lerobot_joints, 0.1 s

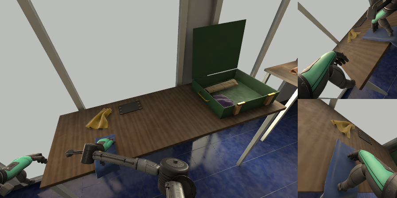R joints 48 22 -67 92 12 -85 78, 522 -49 14, 2 0 -100, 96 -29 2, 96, tips 16 -7 123, 21 106 124, 4 106 125, -13 107 122, -28 104 102. L joints 19 64 -28 118 51 -48 17, 481 230 98, 14 -7 -99, -90 41 -16, 65, tips 15 -6 124, 21 -87 125, 4 -87 125, -12 -87 122, -28 -90 109. Torso joints 325. Base. Camera 60 -213 700, 75 -17 -63, -29 -95 -8
{"right_j1.pos": 48.2, "right_j2.pos": 22.2, "right_j3.pos": -67.1, "right_j4.pos": 92.4, "right_j5.pos": 12.3, "right_j6.pos": -84.8, "right_j7.pos": 77.9, "right_grip.pos": 100, "right_thumb_x.pos": 15.6, "right_thumb_y.pos": -7.2, "right_thumb_z.pos": 123.1, "right_index_x.pos": 21.2, "right_index_y.pos": 106.1, "right_index_z.pos": 123.9, "right_middle_x.pos": 3.9, "right_middle_y.pos": 106.4, "right_middle_z.pos": 124.9, "right_ring_x.pos": -12.5, "right_ring_y.pos": 106.9, "right_ring_z.pos": 121.5, "right_little_x.pos": -28.3, "right_little_y.pos": 104.5, "right_little_z.pos": 102.2, "left_j1.pos": 19.0, "left_j2.pos": 64.4, "left_j3.pos": -28.4, "left_j4.pos": 118.1, "left_j5.pos": 51.5, "left_j6.pos": -47.7, "left_j7.pos": 17.2, "left_grip.pos": 68, "left_thumb_x.pos": 14.6, "left_thumb_y.pos": -6.3, "left_thumb_z.pos": 124.3, "left_index_x.pos": 21.3, "left_index_y.pos": -86.8, "left_index_z.pos": 125.0, "left_middle_x.pos": 3.9, "left_middle_y.pos": -86.7, "left_middle_z.pos": 125.3, "left_ring_x.pos": -12.4, "left_ring_y.pos": -87.5, "left_ring_z.pos": 121.9, "left_little_x.pos": -27.7, "left_little_y.pos": -89.5, "left_little_z.pos": 109.1, "t1.pos": 324.7, "forward.pos": 0.0, "left.pos": 0.0, "turn_left.pos": 0.0}

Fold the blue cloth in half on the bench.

{"right_j1.pos": 48.1, "right_j2.pos": 22.3, "right_j3.pos": -67.2, "right_j4.pos": 92.2, "right_j5.pos": 12.3, "right_j6.pos": -84.6, "right_j7.pos": 77.8, "right_grip.pos": 100, "right_thumb_x.pos": 15.2, "right_thumb_y.pos": -7.2, "right_thumb_z.pos": 123.1, "right_index_x.pos": 21.1, "right_index_y.pos": 105.7, "right_index_z.pos": 123.9, "right_middle_x.pos": 3.7, "right_middle_y.pos": 105.6, "right_middle_z.pos": 125.1, "right_ring_x.pos": -12.5, "right_ring_y.pos": 107.1, "right_ring_z.pos": 121.8, "right_little_x.pos": -28.2, "right_little_y.pos": 104.4, "right_little_z.pos": 102.1, "left_j1.pos": 19.0, "left_j2.pos": 64.4, "left_j3.pos": -28.4, "left_j4.pos": 118.1, "left_j5.pos": 51.4, "left_j6.pos": -47.7, "left_j7.pos": 17.2, "left_grip.pos": 68, "left_thumb_x.pos": 14.7, "left_thumb_y.pos": -6.3, "left_thumb_z.pos": 124.3, "left_index_x.pos": 21.2, "left_index_y.pos": -87.0, "left_index_z.pos": 125.0, "left_middle_x.pos": 3.9, "left_middle_y.pos": -86.7, "left_middle_z.pos": 125.3, "left_ring_x.pos": -12.4, "left_ring_y.pos": -87.7, "left_ring_z.pos": 121.9, "left_little_x.pos": -27.6, "left_little_y.pos": -88.7, "left_little_z.pos": 109.3, "t1.pos": 324.7, "forward.pos": -0.1, "left.pos": 0.2, "turn_left.pos": 0.0}
